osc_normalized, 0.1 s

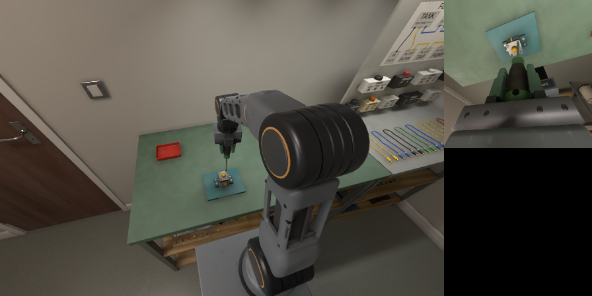R 445 11 234, 0 0 -100, -16 -99 0, 31. Base. Head -15 47. Camera 17 146 715, 66 -18 -73, -26 -97 0

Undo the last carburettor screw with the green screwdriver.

[0.001, -0.003, 0.000, 0.001, 0.000, 0.348, 0.51, 0.000, 0.000, 0.000, 0.000, 0.000]
